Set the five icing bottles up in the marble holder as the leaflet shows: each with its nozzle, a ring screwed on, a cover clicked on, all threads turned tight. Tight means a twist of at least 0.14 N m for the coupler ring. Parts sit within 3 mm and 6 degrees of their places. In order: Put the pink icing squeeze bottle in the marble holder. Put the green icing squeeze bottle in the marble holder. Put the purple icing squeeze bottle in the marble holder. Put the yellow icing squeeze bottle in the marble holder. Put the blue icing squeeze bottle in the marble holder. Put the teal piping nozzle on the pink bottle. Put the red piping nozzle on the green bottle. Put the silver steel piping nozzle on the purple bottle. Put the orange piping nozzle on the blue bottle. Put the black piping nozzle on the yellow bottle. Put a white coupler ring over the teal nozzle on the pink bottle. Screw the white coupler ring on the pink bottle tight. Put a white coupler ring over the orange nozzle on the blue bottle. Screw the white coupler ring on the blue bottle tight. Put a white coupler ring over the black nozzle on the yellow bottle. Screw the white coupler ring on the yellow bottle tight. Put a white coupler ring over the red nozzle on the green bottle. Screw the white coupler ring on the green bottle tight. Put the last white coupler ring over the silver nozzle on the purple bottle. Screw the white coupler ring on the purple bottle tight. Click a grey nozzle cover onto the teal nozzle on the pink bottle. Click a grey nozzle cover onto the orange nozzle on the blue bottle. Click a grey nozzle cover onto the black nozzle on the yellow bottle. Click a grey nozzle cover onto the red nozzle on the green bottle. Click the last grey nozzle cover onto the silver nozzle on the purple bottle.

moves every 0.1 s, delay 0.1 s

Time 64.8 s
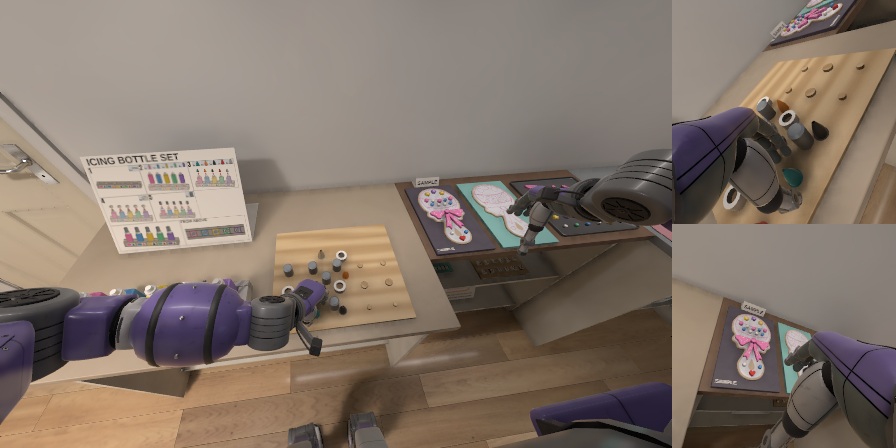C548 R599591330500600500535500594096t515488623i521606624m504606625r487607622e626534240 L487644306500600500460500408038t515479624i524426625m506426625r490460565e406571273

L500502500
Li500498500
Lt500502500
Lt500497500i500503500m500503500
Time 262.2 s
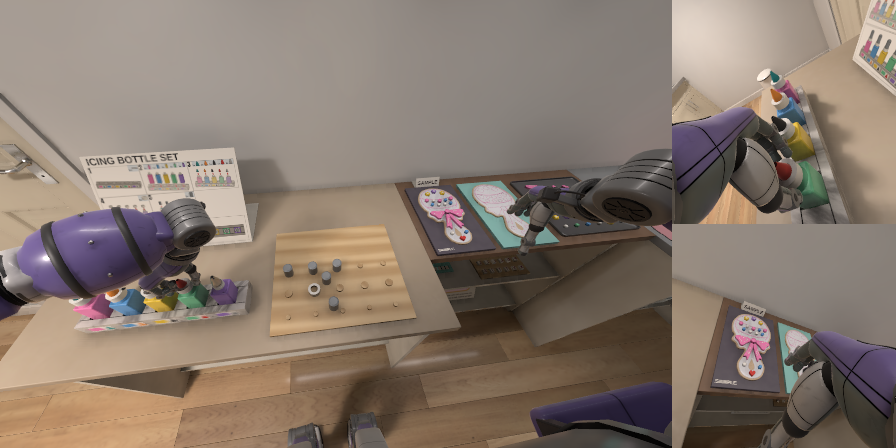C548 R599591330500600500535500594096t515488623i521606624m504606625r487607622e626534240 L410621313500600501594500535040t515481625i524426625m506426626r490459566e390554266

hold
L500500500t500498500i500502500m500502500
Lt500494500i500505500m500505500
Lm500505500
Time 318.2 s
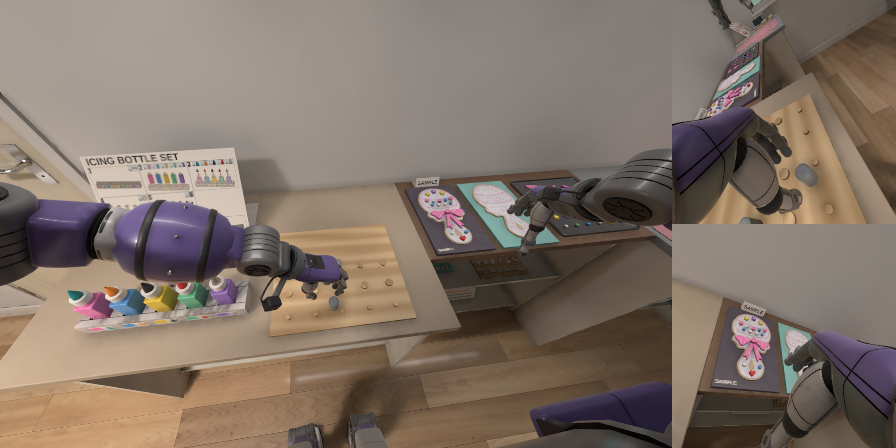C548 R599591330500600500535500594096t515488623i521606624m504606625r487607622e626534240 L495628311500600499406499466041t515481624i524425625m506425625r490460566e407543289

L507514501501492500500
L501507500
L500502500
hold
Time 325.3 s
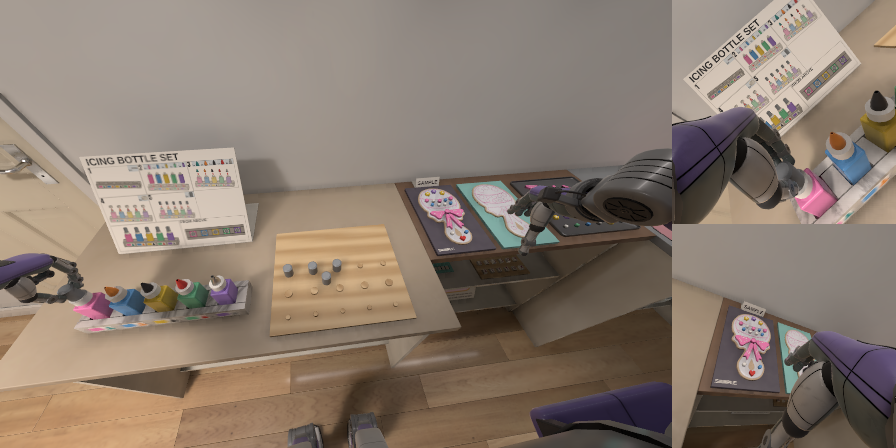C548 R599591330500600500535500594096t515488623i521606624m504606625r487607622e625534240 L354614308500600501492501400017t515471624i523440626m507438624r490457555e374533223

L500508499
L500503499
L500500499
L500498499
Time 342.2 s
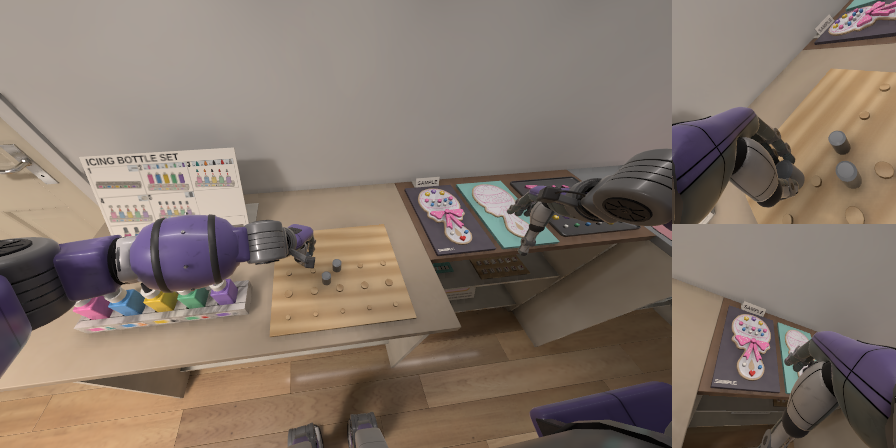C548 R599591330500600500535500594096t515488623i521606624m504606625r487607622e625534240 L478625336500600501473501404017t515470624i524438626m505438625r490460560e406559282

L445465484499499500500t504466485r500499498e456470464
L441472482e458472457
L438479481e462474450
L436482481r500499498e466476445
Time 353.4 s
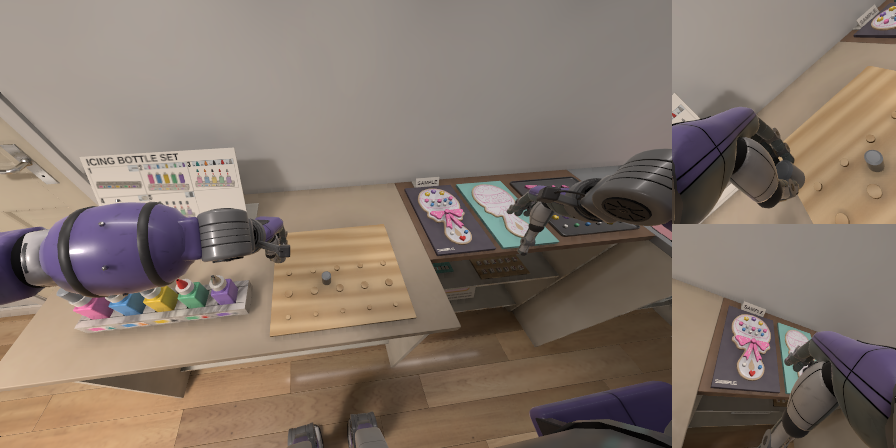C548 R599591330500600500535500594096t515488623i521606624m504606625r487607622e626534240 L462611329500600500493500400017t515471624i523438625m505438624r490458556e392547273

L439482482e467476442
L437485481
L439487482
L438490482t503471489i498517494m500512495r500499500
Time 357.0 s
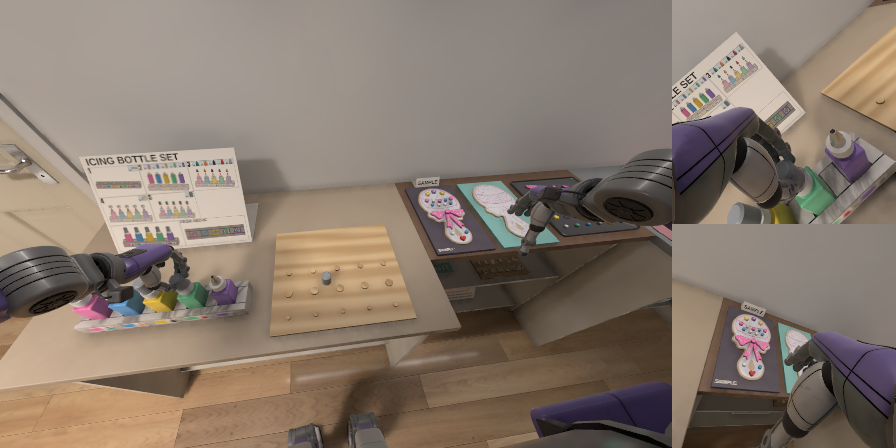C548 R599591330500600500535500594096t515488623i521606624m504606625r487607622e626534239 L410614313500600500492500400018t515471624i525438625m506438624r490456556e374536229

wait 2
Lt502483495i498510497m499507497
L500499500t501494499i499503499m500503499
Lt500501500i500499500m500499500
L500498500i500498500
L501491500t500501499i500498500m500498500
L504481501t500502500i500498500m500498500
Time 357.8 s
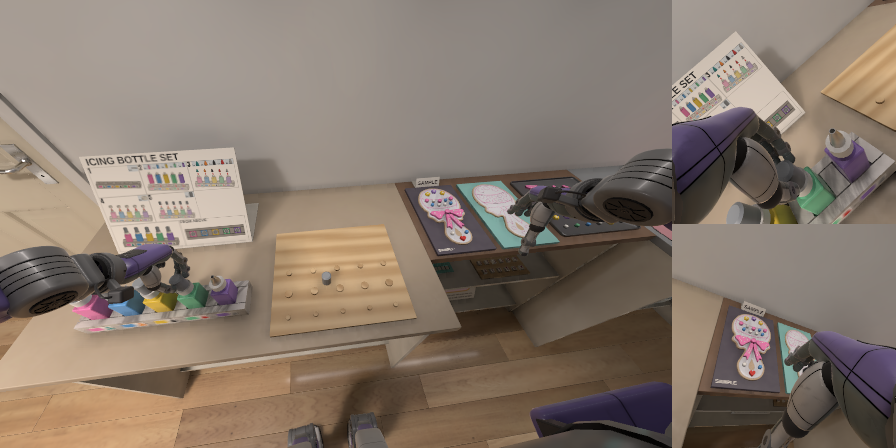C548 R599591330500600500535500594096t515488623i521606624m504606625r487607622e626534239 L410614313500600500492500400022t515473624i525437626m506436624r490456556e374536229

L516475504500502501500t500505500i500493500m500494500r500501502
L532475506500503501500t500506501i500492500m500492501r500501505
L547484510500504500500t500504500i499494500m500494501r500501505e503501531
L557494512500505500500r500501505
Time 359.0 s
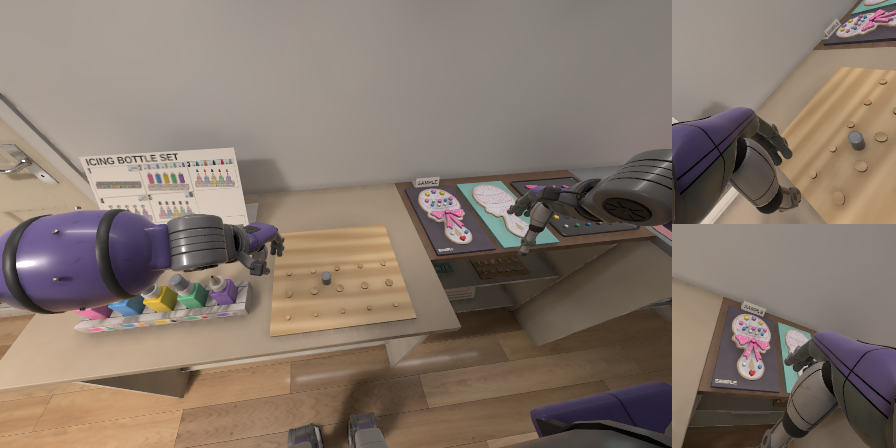C548 R599591330500600500535500594096t515488623i521606624m504606625r487607622e626534239 L466612324500600499473499404036t515479624i524428625m506428625r490460566e391547271

L553528510501505500500e542523530
L548534509500505500500e541526524
L534532507501504499500e531523513
L521532504500503499500
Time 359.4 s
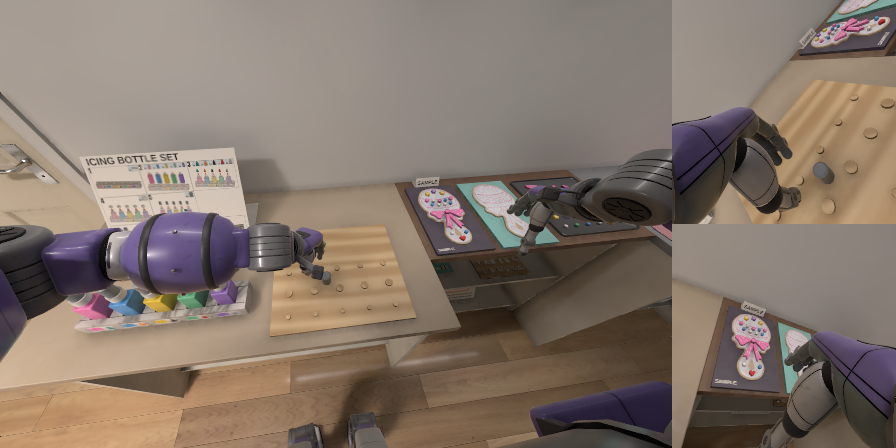C548 R599591330500600500535500594096t515488623i521606624m504606625r487607622e625534240 L488622329499600499466499406036t515479624i524428625m506428625r490460566e409556285

L509523502
L502513501501501500500
L500506500
hold
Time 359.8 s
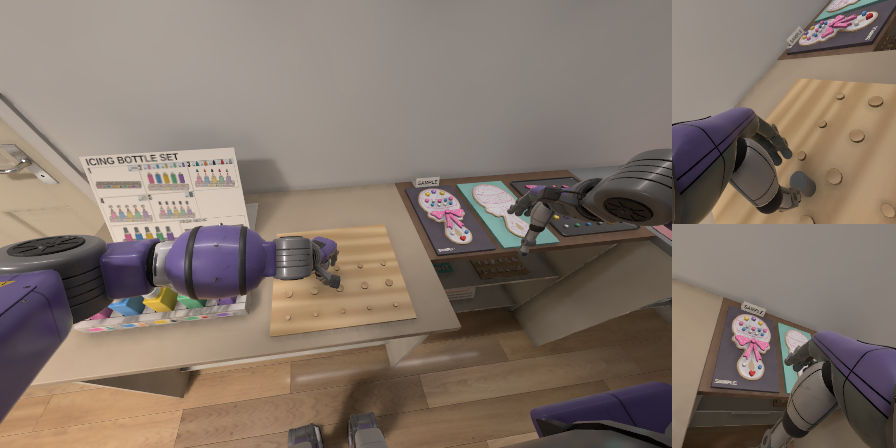C548 R599591330500600500535500594096t515488623i521606624m504606625r487607622e626534239 L494632330500600500463500407036t515479624i524428625m506428625r490460566e415562286

hold
hold
L499510500
L499519501
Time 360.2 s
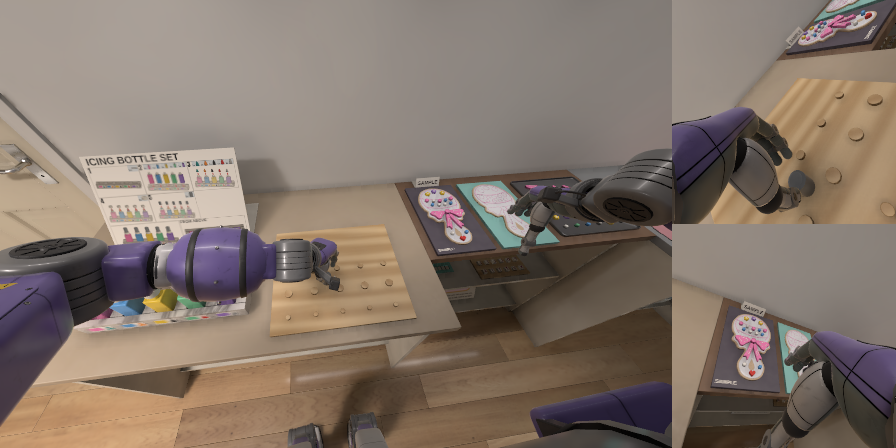C548 R599591330500600500535500594096t515488623i521606624m504606625r487607622e626534239 L494633329500600500463500407036t515479624i524428625m506428625r490460566e415563286

L499524500
L500520500
L500512500
L500504500
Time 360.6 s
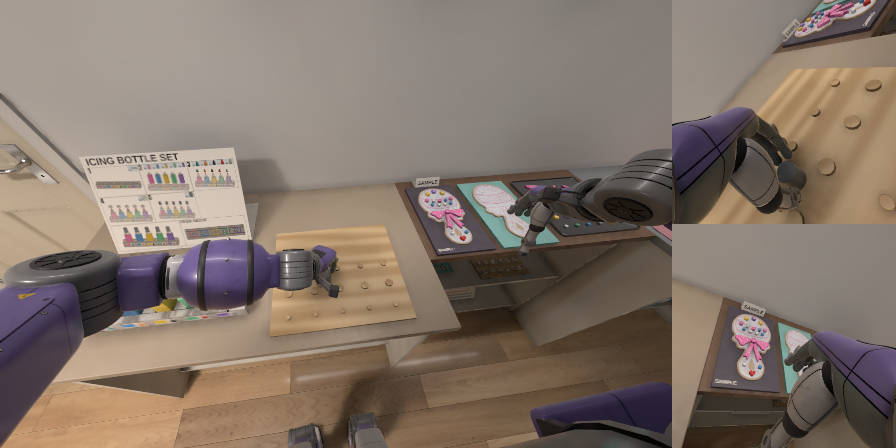C548 R599591330500600500535500594096t515488623i521606624m504606625r487607622e626534239 L494642329500600500463500407036t515479624i524428625m506428625r490460566e416567284

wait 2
Lt500498500i500503500m500503500
Lt500496500i500505500m500505500
Li500505500
Lt500496500i500505500m500505500
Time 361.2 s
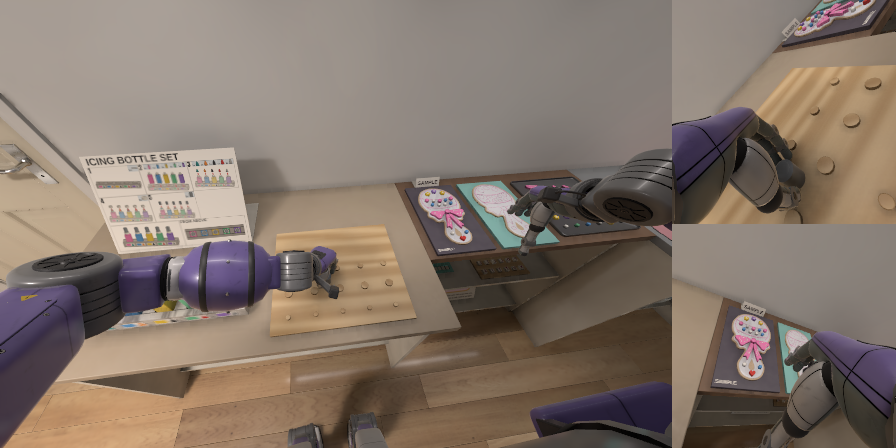C548 R599591330500600500535500594096t515488623i521606624m504606625r487607622e626534239 L494642330500600500463500407032t515477624i524430626m506430625r490460566e417568284

Lt500497500i500505500m500505500
Lt500497500i500506500m500505500
Lt500497500i500506500m500505500
Lt500501500i500504500m500501500
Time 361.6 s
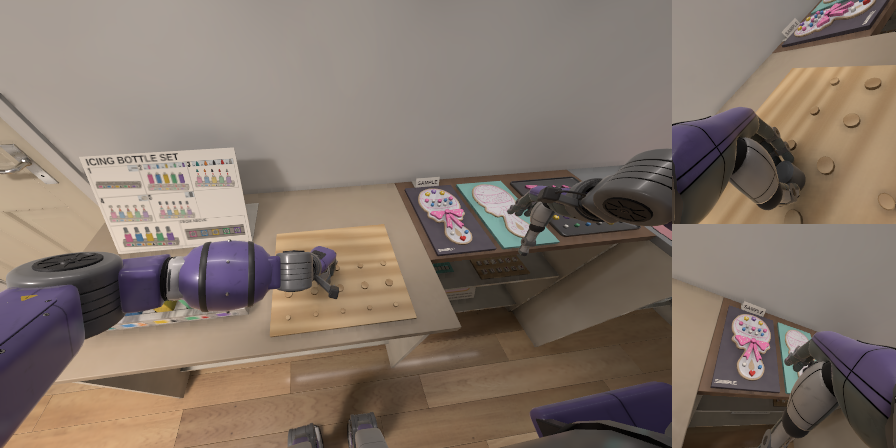C548 R599591330500600500535500594096t515488623i521606624m504606625r487607622e626534239 L494642330500600500463500407023t515474624i524436626m506436625r490460566e417568284

Lt501488497i499506498m500505498r500500499
Lt503474492i498511496m499510495r500500497
L500499500t504464485i497515493m499515492
L500490500t504467486i497516493r500500497e498492503
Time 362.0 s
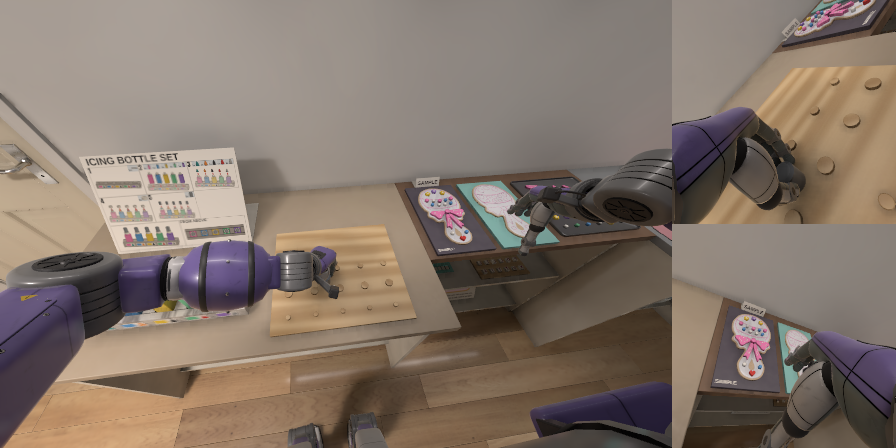C548 R599591330500600500535500594096t515488623i521606624m504606625r487607622e626534239 L494642330500600500463500407019t515473624i524439626m506438625r490460565e417568284

L499479500t504467486i497518492m500517492r500500497e495486505
L493464499t503468487i497519493e487478504
L485454496r500500497e478473500
L472449494r500500497e468468493
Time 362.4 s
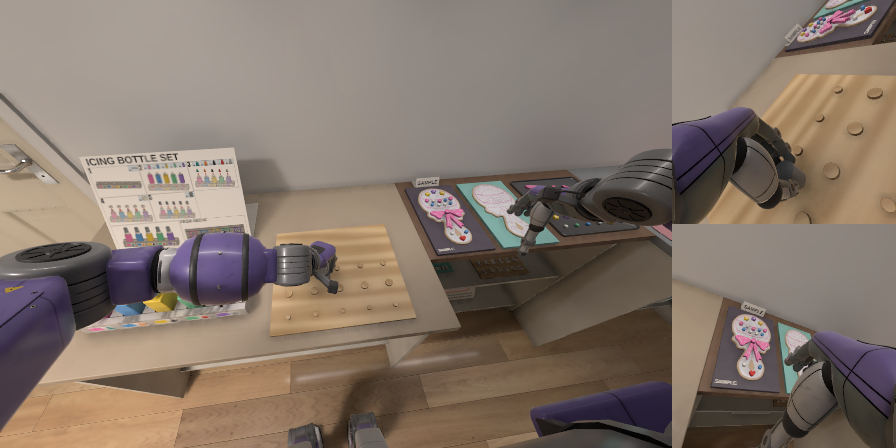C548 R599591330500600500535500594096t515488623i521606624m504606625r487607622e625534240 L493634329500600500463500407017t515471624i525439625m507438625r490460561e414563285

L460454491499499500500e460467483
L450463489t504467486r500499497e456469472
L443469488e454470462
L440477487e456473455
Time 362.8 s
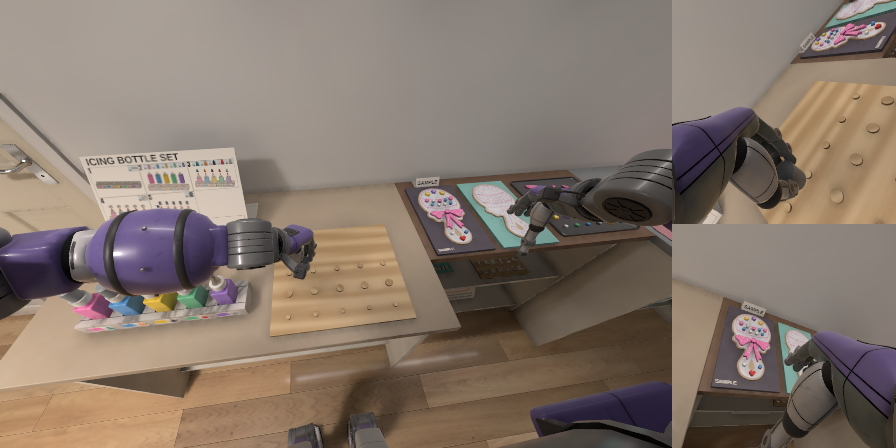C548 R599591330500600500535500594096t515488623i521606624m504606625r487607622e625534240 L478615326500600500464500407017t515471624i525439625m508438625r490459558e399550279

L438482486499499500500t505467486r500499499e460475449
L438484486e466477445
L439486486e472479443
L442491486e479484446
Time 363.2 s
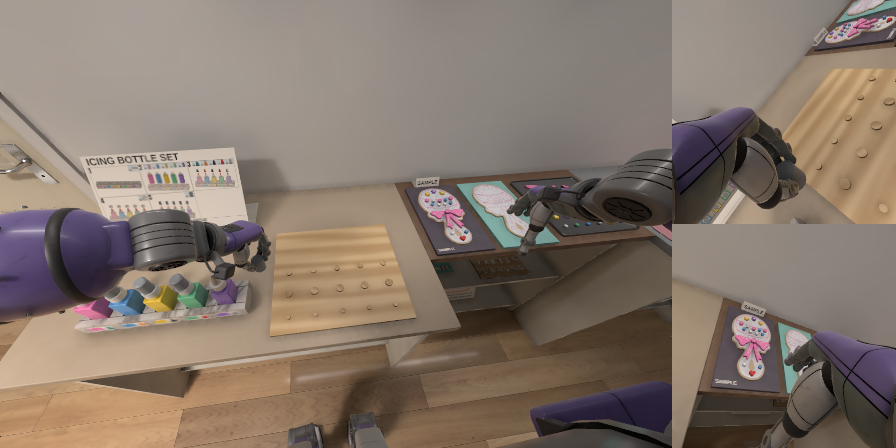C548 R599591330500600500535500594096t515488623i521606624m504606625r487607622e626534240 L452607321500600500465500407017t515471624i525439625m508438625r490458556e382540259

L447495488e486488453
L461500492500499500500
L477505495
L490506498
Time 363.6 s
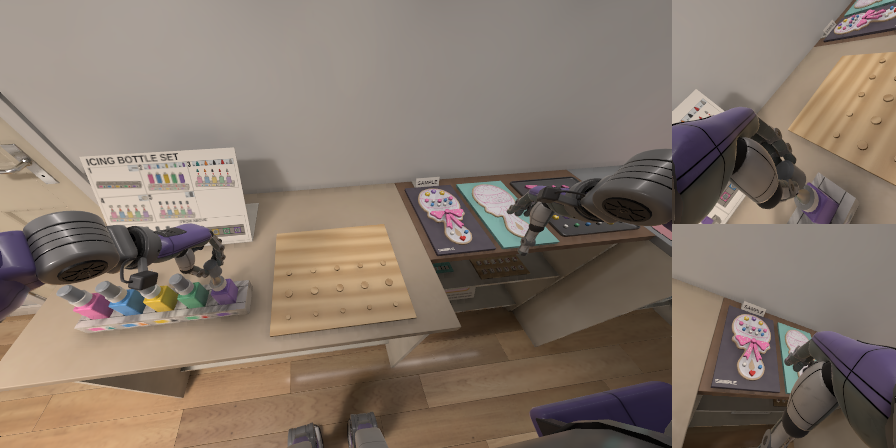C548 R599591330500600500535500594096t515488623i521606624m504606625r487607622e626534240 L432604316501600500465500406017t515471624i525439625m508438625r490458556e375535239

hold
hold
Lt506467486r499499500
hold
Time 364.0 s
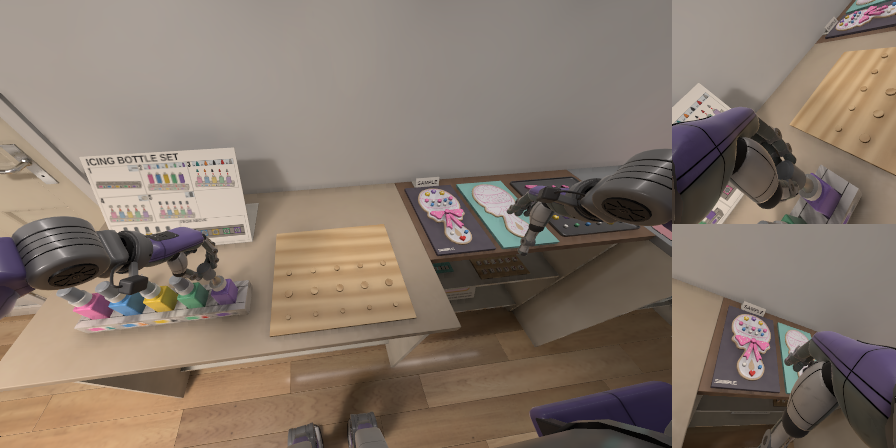C548 R599591330500600500535500594096t515488623i521606624m504606625r487607622e626534240 L429606316500600500465500406017t515471624i525439625m508438625r490458556e375535237

L501502501
L501505501500500501500
L501511501
L500516500
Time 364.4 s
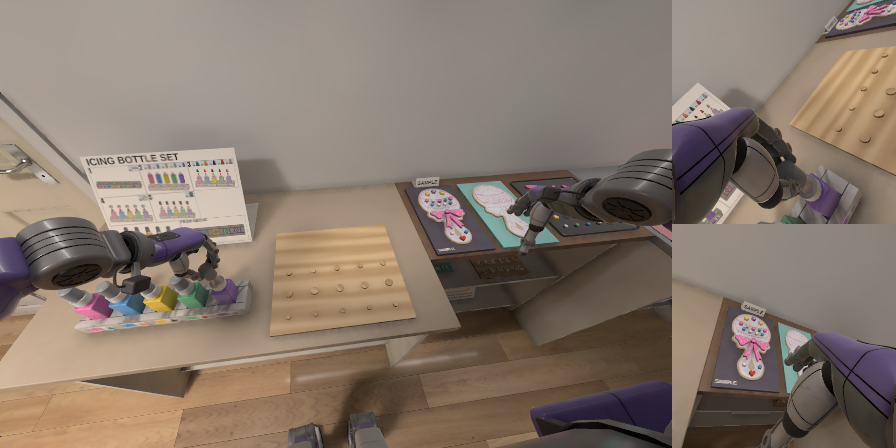C548 R599591330500600500535500594096t515488623i521606624m504606625r487607622e626534240 L429607316500600500465500406017t517471624i525439625m508438625r489457556e375535238

L500516500
L500514500
L500512500
L500511500
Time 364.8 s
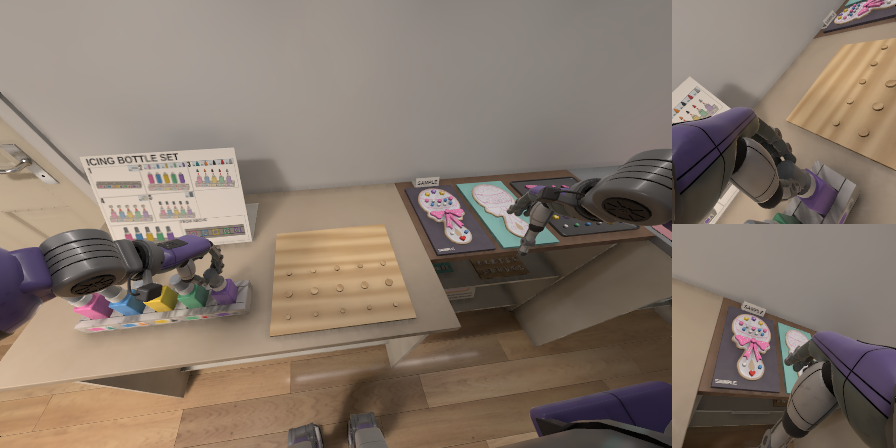C548 R599591330500600500535500594096t515488623i521606624m504606625r487607622e626534240 L429613316499600500465499406017t517471624i525439625m508438625r489457556e376537240

L500510500
L499512499
L499507499
L500501498t503466486i496517493
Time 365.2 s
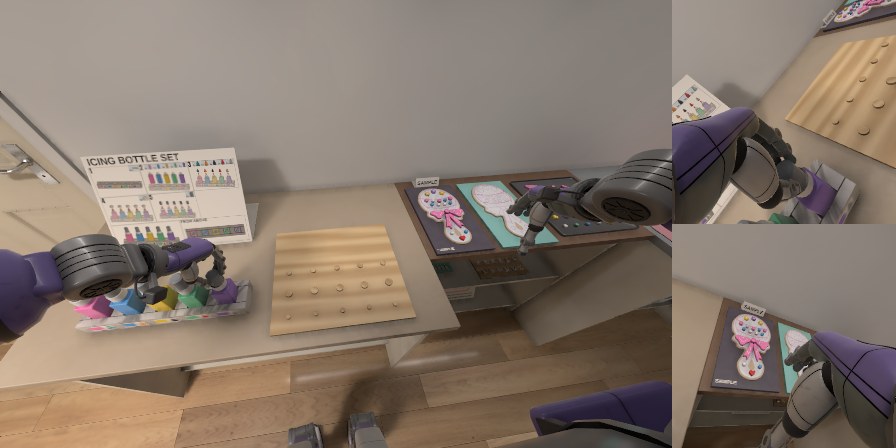C548 R599591330500600500535500594096t515488623i521606624m504606625r487607622e625534240 L429615317500600501465500406017t517472624i525440625m508439624r489457556e376538241

L500498499
L500496499
hold
hold
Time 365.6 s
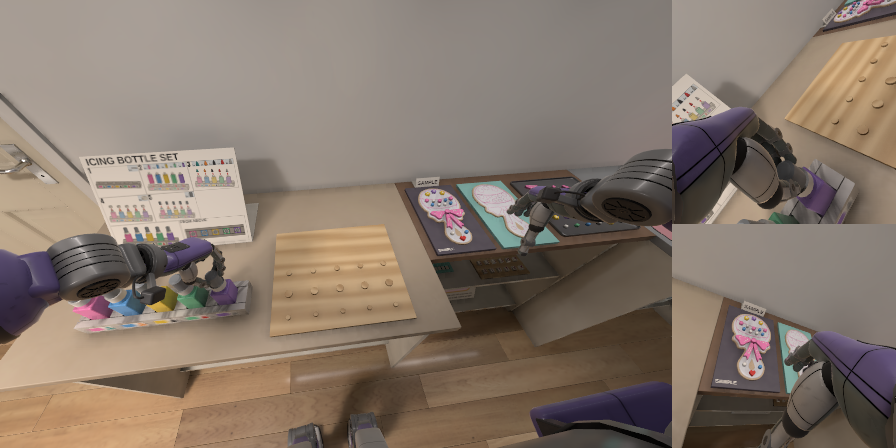C548 R599591330500600500535500594096t515488623i521606624m504606625r487607622e626534240 L429614316500600500465499406017t516472624i526440625m508439625r489457556e376538240

hold
hold
L500501500
L500503500
hold
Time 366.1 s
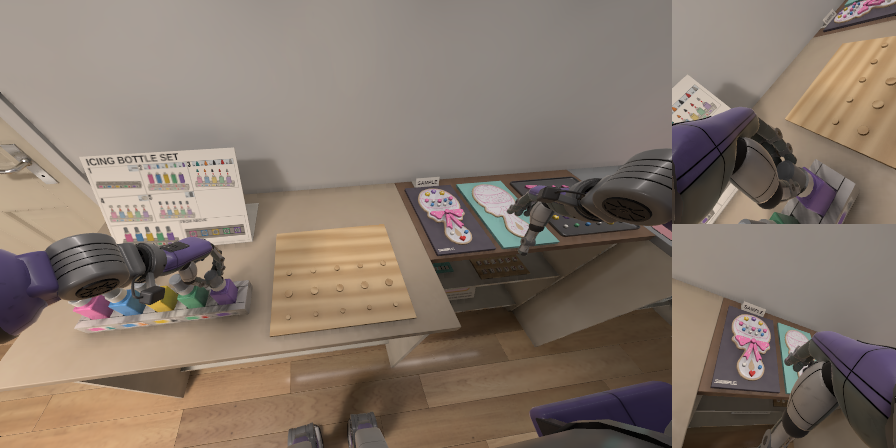C548 R599591330500600500535500594096t515488623i521606624m504606625r487607622e626534240 L429614316500600500465500406017t516472624i526440625m508439625r489457556e376538240

hold
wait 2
L500500499t503474490i496513495m498513494
Lt501491498i498504499m499504499
Lt500501500i500499500m500499500
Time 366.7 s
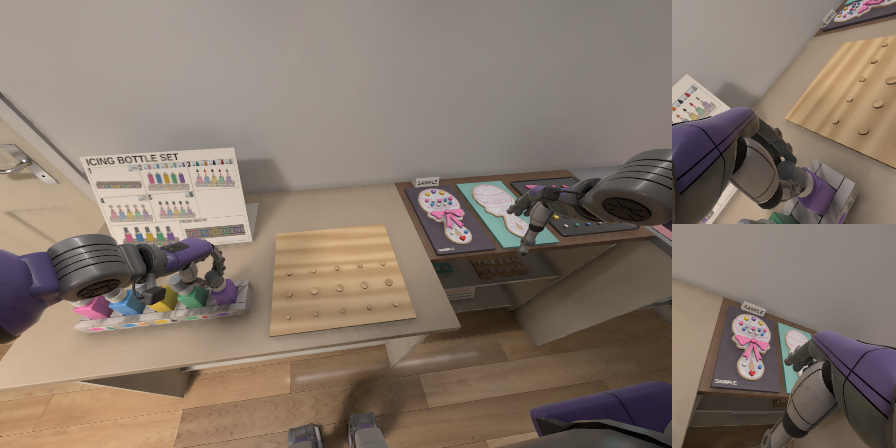C548 R599591330500600500535500594096t515488623i521606624m504606625r487607622e626534240 L429615316500600500465500406018t516472624i526440625m507439625r489457556e376538240

L500498500t500501500
L500492500t500501500i501498500m501498500
L500483500500501500500t500502500i500498500m501498500
L502470500500502500500t500504500i500493500m500494500r500501502
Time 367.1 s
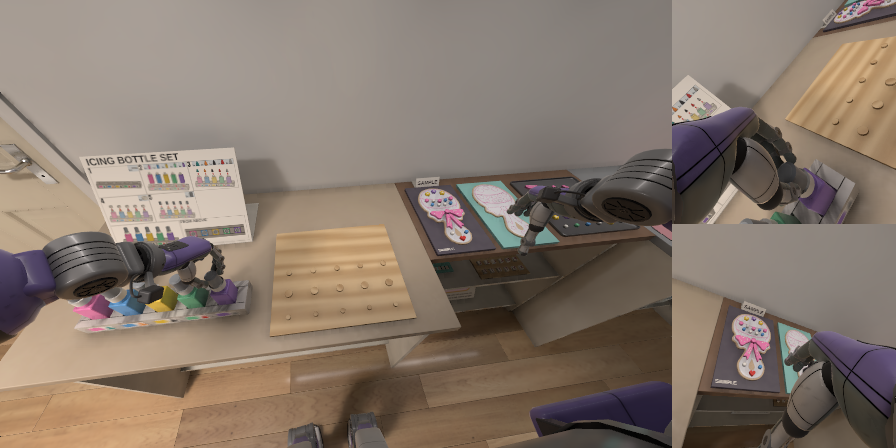C548 R599591330500600500535500594096t515488623i521606624m504606625r487607622e626534240 L429612316499600500465499406023t516475624i526438626m508436625r489457556e376537240

L505461499500503500500t500509500i499488500m499488500r500501505
L513456498500504500500i498487500m499488500r501503507
L521456496500505500500t499505500m499492500r501502507
L529463494500504500500m499497500e501489510
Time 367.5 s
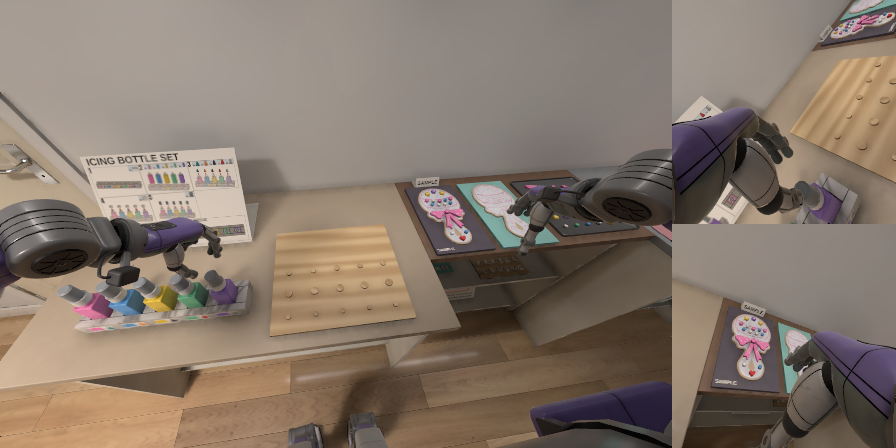C548 R599591330500600500535500594096t515488623i521606624m504606625r487607622e626534240 L433596315499600500461500408043t516483624i525425626m507425625r490459562e375534237

L531475494499503499500i499499500r500500503
L524487495499502500500
L515493497
L508496499500501500500
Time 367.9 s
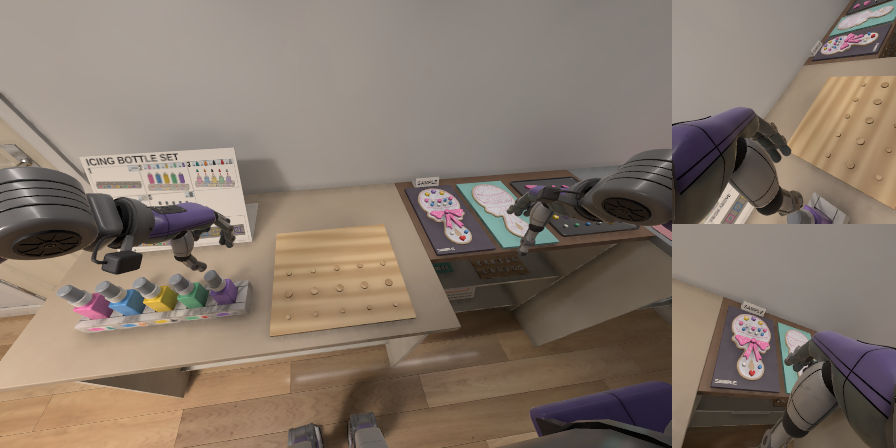C548 R599591330500600500535500594096t515488623i521606624m504606625r487607622e625534240 L443587313499600500457499410045t515483624i524423626m507423625r490460565e375530242

hold
L500500500
hold
hold
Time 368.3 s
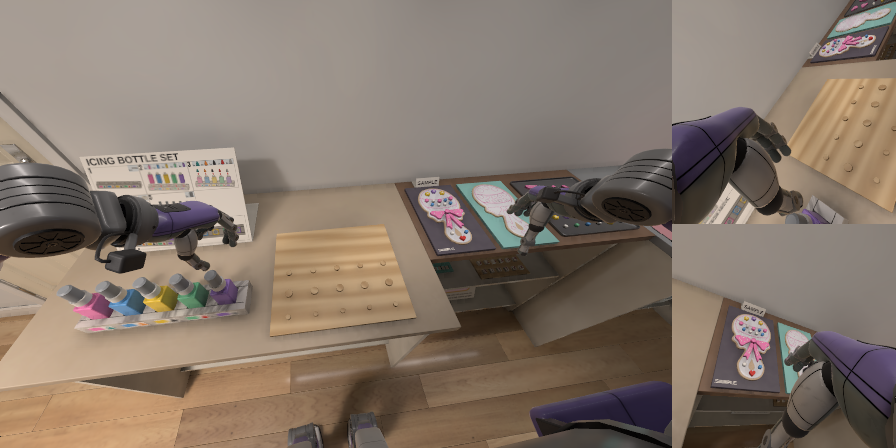C548 R599591330500600500535500594096t515488623i521606624m504606625r487607622e626534240 L445586313499600500457500410045t515483624i524423626m507423625r490460566e376530244

hold
hold
hold
hold
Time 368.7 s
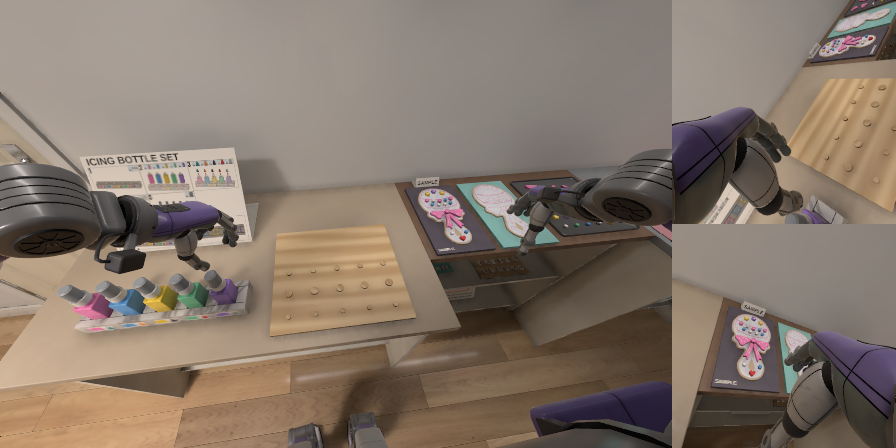C548 R599591330500600500535500594096t515488623i521606624m504606625r487607622e626534240 L445586313500600500457500410045t515483624i524423626m507423625r490460566e376530244

hold
